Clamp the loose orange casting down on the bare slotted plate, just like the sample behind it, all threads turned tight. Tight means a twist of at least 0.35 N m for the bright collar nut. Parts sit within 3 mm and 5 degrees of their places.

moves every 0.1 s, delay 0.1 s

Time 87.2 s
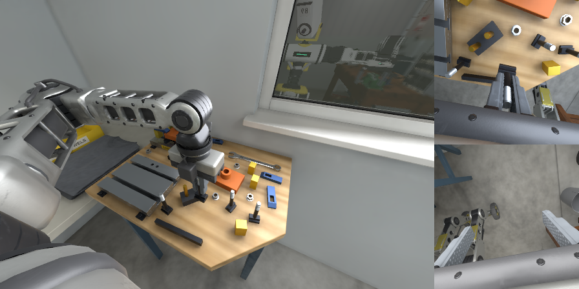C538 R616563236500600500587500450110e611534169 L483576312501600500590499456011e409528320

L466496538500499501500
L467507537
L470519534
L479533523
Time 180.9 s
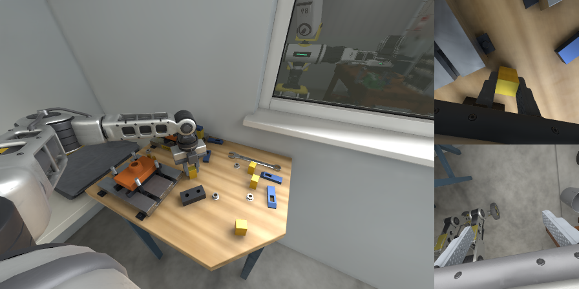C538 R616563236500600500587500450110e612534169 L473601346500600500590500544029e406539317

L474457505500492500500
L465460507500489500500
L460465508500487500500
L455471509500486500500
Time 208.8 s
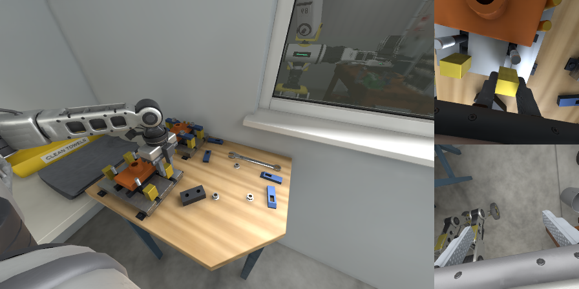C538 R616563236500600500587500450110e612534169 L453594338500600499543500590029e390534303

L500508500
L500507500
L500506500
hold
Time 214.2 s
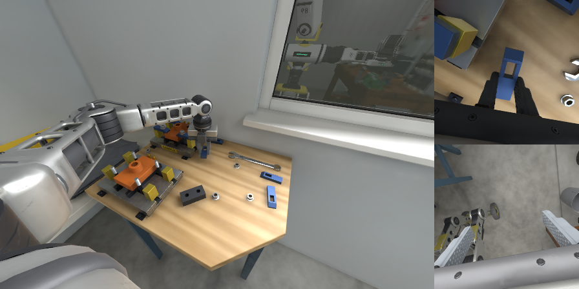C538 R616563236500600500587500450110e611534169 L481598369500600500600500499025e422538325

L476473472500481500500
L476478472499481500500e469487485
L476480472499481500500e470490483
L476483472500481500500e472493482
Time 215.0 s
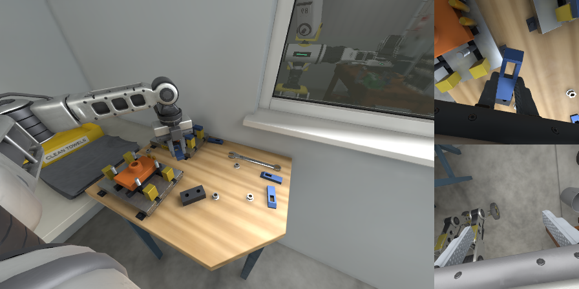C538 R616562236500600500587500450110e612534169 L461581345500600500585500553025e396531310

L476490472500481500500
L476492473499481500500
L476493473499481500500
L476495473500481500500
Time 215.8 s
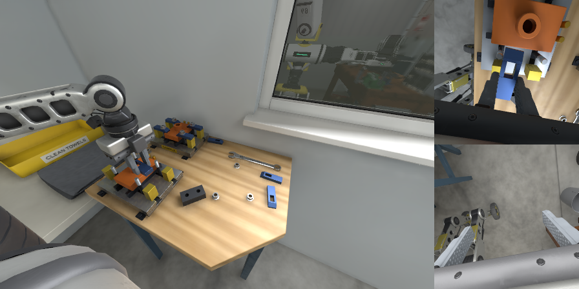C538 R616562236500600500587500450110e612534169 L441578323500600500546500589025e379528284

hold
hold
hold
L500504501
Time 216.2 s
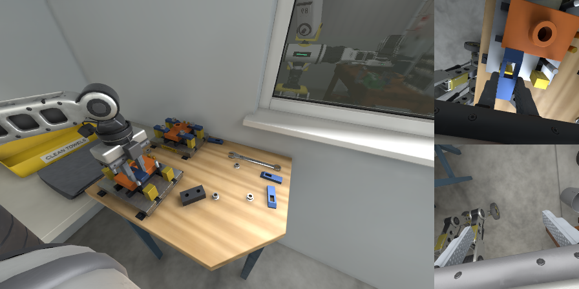C538 R616562236500600500587500450110e612534169 L440579321500600500543500590025e379528283

L500509501
L500514500
L500517500
L500518500
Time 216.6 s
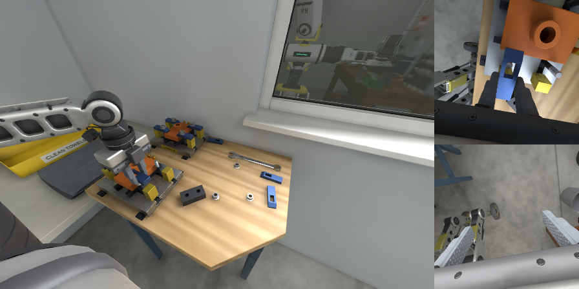C538 R616562236500600500587500450110e612534169 L440585321500600499543500590025e379528283

L500517500
L500513500
L500507500
L500503500
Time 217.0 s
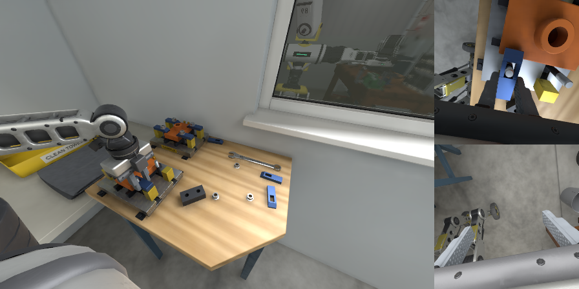C538 R616562236500600500587500450110e612534169 L440591321500600500543500590025e379528284

hold
hold
L500501500500500501512
hold
L500501500500500500500
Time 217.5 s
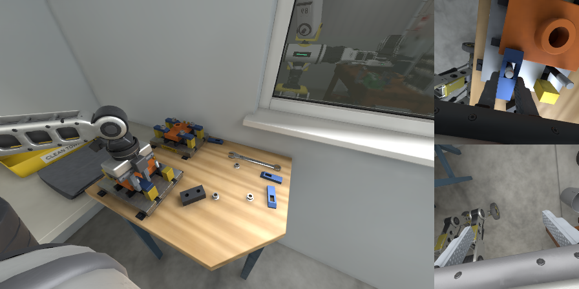C538 R616562236500600500587500450110e612534169 L440591322500600500543500590037e379528284

hold
hold
hold
L501488500
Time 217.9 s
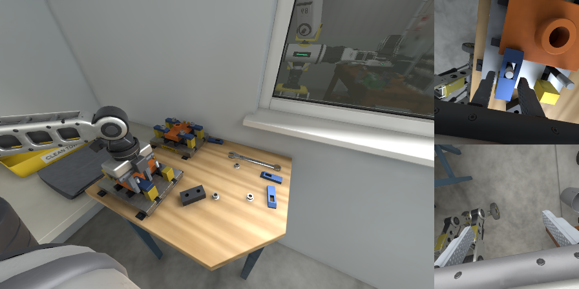C538 R616562236500600500586500450110e612534169 L440591321500600500543500590037e379528284

L505478500500502500500
L519480500500507500500
L535488501500513500500
L545496502500517500500
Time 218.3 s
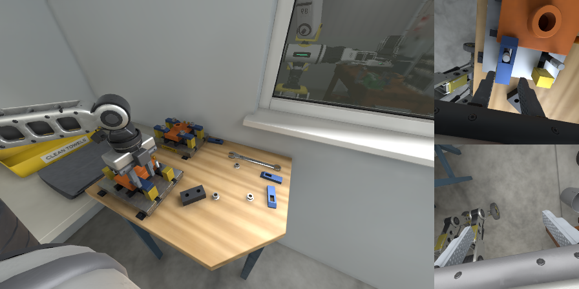C538 R616562236500600500586500450110e612534169 L448584322500600500552500586037e382530291

L550502502500518500504e532507550
L551507502500519500500e538506548
L551508502500519500500
L551509502500519500500
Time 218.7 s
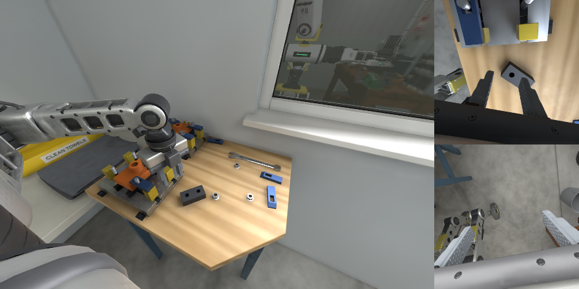C538 R616562236500600500587500450110e612534169 L469585322499600500573501568041e398533312

L552510502500519500500
L552511501500519499500
L551511501500519499500
L551511502500519499500
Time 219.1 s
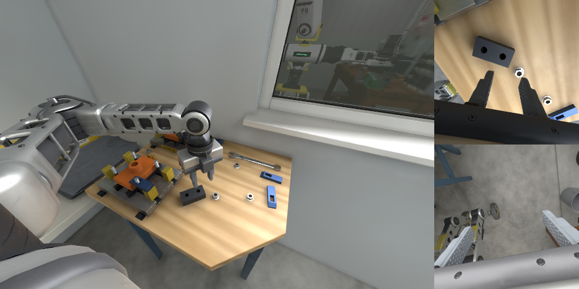C538 R616562236500600500587500450110e612534169 L492590323499600500590501544041e420537325

L551511502500519500500e551506515
L551512501500519500500e551505511
L551512502500519499500e550504507
L551512502500519499500
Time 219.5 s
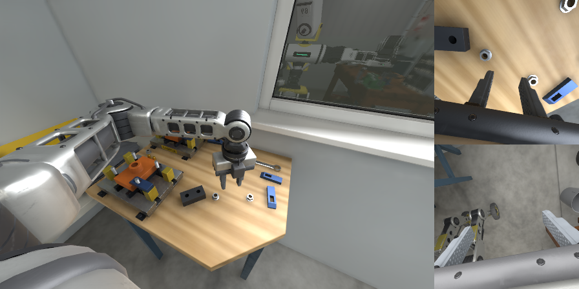C538 R616563236500600500587500450110e612534169 L514595324499600499599501517041e443540330

L551511502501519499500
L551512501501519499500
L550512502500518500500
L543510502500515500500
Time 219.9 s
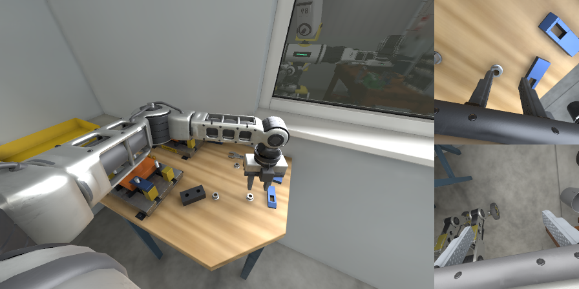C538 R616562236500600500586500450110e612534169 L536600324499600500599501489041e465542328

L533508502500512499500
L517504501500507499500
L505501501
hold
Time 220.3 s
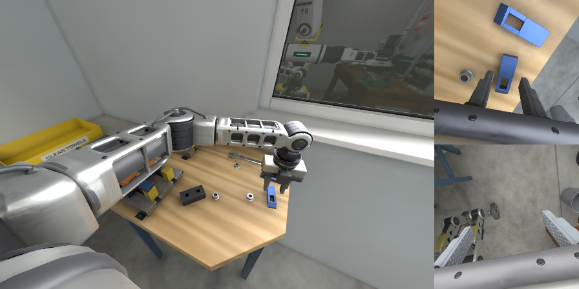C538 R616562236500600500587500450110e612534169 L545603325499600499597500477041e473543325

L500500500
L500501500
L499509500
L499516500501499500500
L499518500e500504499
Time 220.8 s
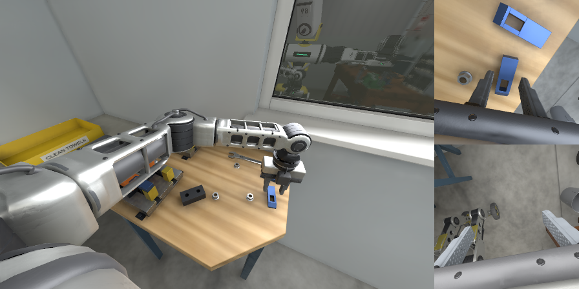C538 R616562236500600500587500450110e612534169 L545606325500600500598500478041e473545325

L500514499e500503499
L500508500
L500503500
hold
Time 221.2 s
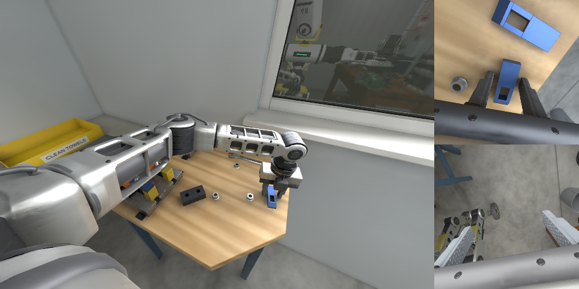C538 R616563236500600500587500450110e612534169 L545610324500600500598500478041e473546324

L500500500500500500460
L500500500500500500460
L500500500500500500475
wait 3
L492487502500498500500
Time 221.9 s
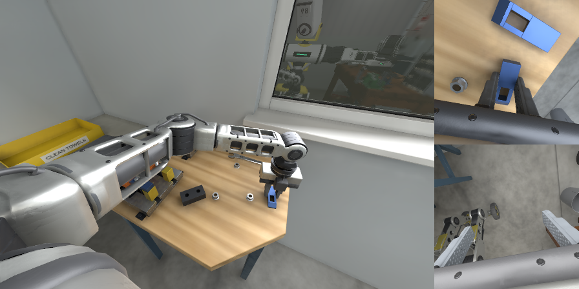C538 R616563236500600500586500450110e612534169 L545610324500600500598500478025e473546324

L482475504500495500500
L469471508500491499500
L459474510499488500500
L453478512499486500500
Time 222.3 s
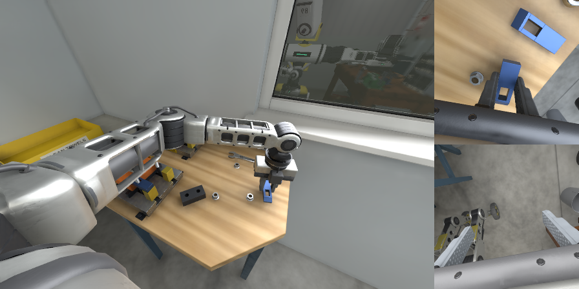C538 R616563236500600500587500450110e611534169 L535601327500600501599500488025e460542329

L450481512500485500500e451490505
L449485512500484501500e451488502
L449486512500485501500
L449488512499485500500
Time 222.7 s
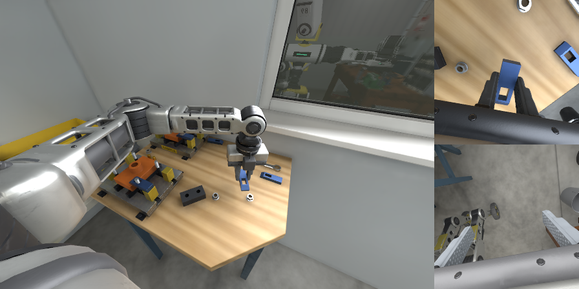C538 R616563236500600500587500450110e612534169 L514593332500600500599500510025e439537330

L449487512500485500500
L448488512500485501500
L449487513500485501500
L449488513499484500500
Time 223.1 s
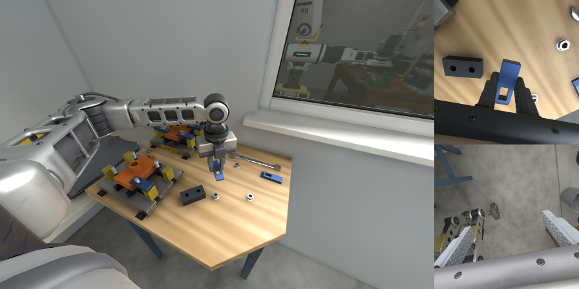C538 R616562236500600500587500450110e612534169 L491588338500600500595500532025e418535324

L449488512500485500500
L449488512500485500500e462491476
L449488512500485500500e466491475
L449489513500485501500e468493474
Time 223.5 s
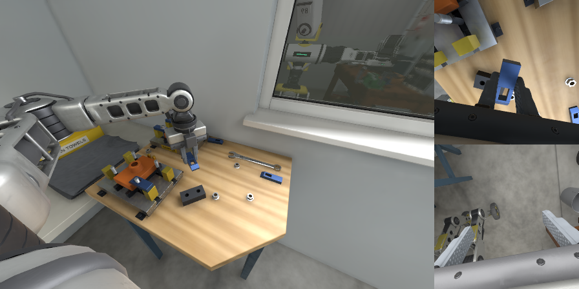C538 R616563236500600500586500450110e612534169 L469583343501600500585500553025e401532314

L448489513500485501500
L449489512500484500500
L448490512500484500500
L448492512500485500500
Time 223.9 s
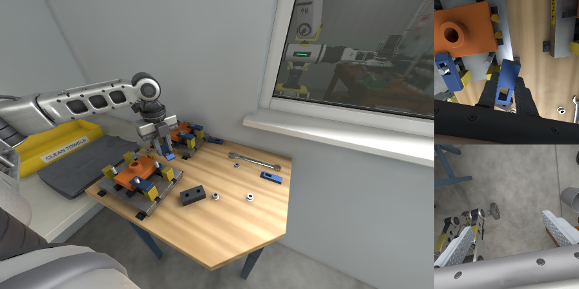C538 R616562236500600500586500450110e612534169 L447578348500600500570500572025e389530302

L448493513500485500500
L448496513500485501500
L450499512500485501500
L460506509500488501500
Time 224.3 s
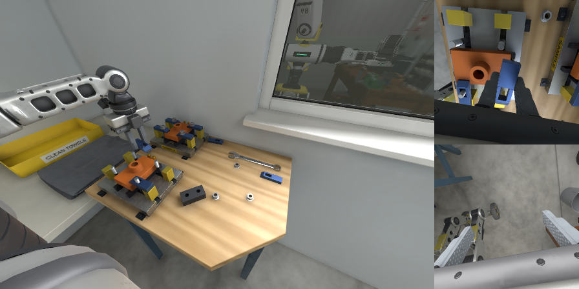C538 R616562236500600500587500450110e612534169 L424576354500600500552500585025e384530294

L473511506500492500500
L487509503500496500500
L496503501
hold
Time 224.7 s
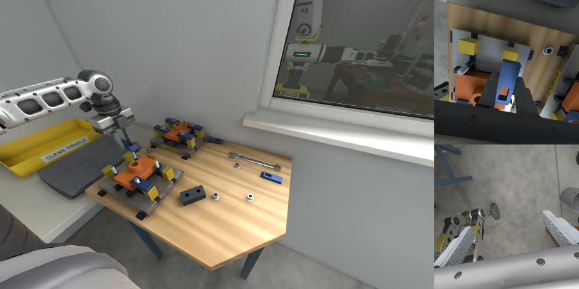C538 R616562236500600500586500450110e612534169 L414580356500600500543500590025e383529292

hold
L501503500
L501508501501500501500
L501514501
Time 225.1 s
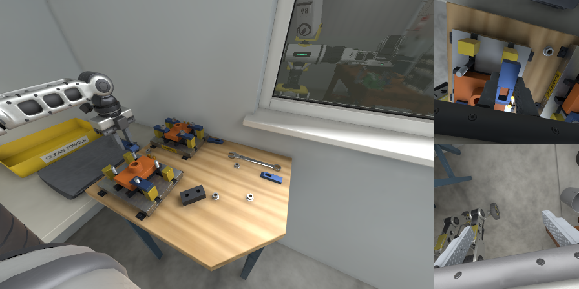C538 R616562236500600500587500450110e612534169 L414581357500600500543500590025e383530292

L501517500500500500500
L500518500
L500517500
L500513500
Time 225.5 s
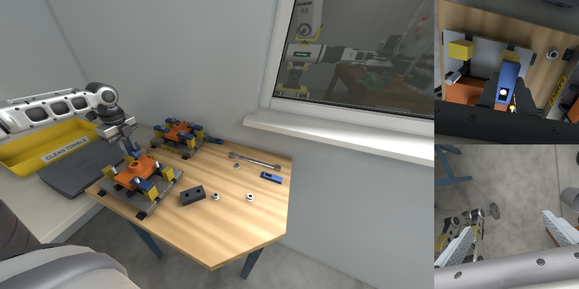C538 R616562236500600500587500450110e612534169 L414589357500600500543500590025e383530292

L500507500
hold
L500500499
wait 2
L500501500500500500512
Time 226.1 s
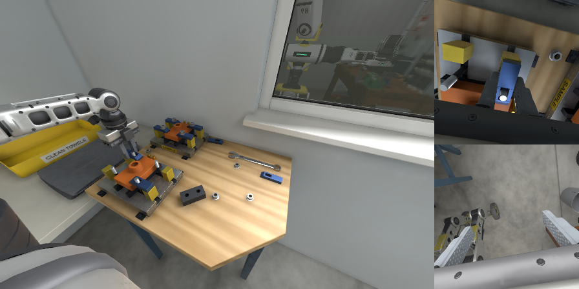C538 R616562236500600500587500450110e612534169 L414591357500600500543500590025e383530292

hold
hold
hold
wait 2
L504484500
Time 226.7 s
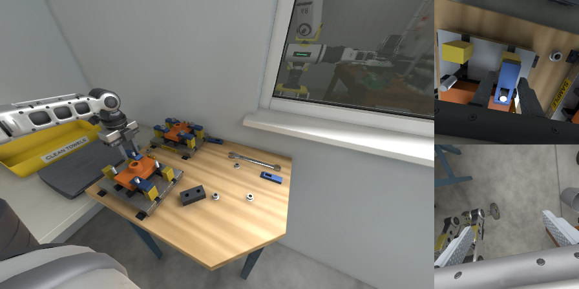C538 R616563236500600500587500450110e612534169 L414591357500600500543500590037e383530292

L511470499
L527467497
L541473496
L551485496
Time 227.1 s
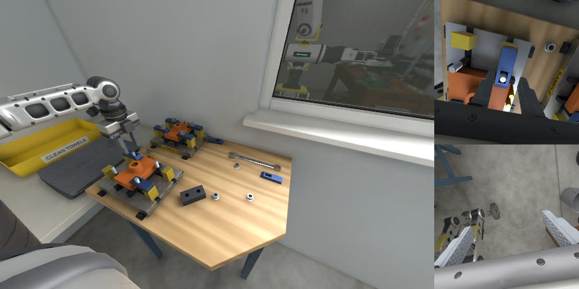C538 R616562236500600500586500450110e612534169 L422580356500600501543500590037e385530296

L554496495500501500504e517500526
L555504494e520500527
L555508494e522501528
L555511495
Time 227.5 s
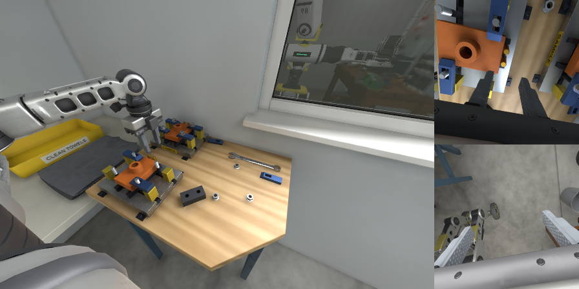C538 R616563236500600500587500450110e611535169 L446580353499600501543500590041e394531307

L555512495
L555513494
L554512495
L554512495
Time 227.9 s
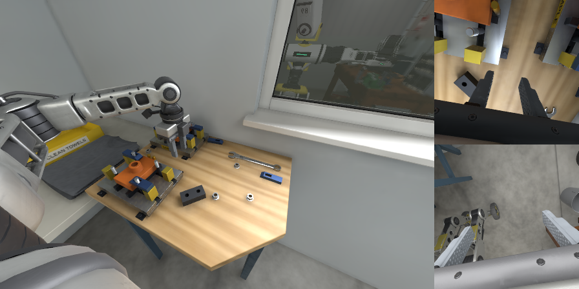C538 R616563236500600500586500450110e612534169 L469584351499600500543500590041e408533319

L555512495500501499500e541504522
L555512494
L554512495
L554513495
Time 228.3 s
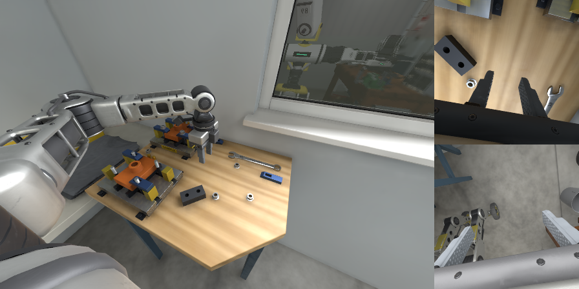C538 R616562236500600500587500450110e612534169 L493589348500600500544500590041e427536327

L554512495
L554512494500501500500
L554512495e551504502
L555512495e553503498
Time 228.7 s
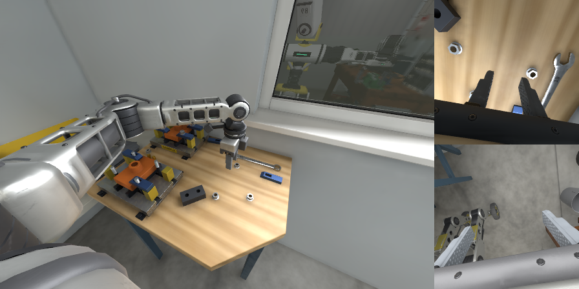C538 R616562236500600500587500450110e612534169 L517595346499600500545501589041e450539330

L555511495e555503494
L554512494
L553511495
L545510496
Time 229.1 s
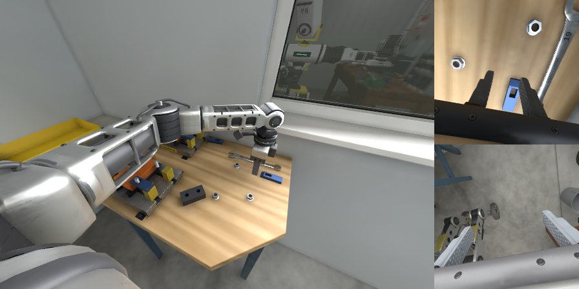C538 R616562236500600500587500450110e612534169 L540600343499600500545501589041e474541325

L534507497
L518504499
L506501500
hold
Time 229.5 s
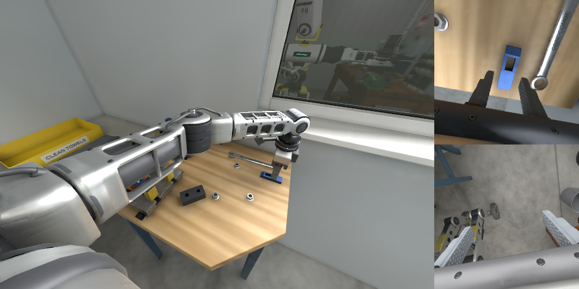C538 R616562236500600500587500450110e611534169 L552602342499600500545500589041e484542320

L500500500500501499500
hold
L500500500500500500500
hold
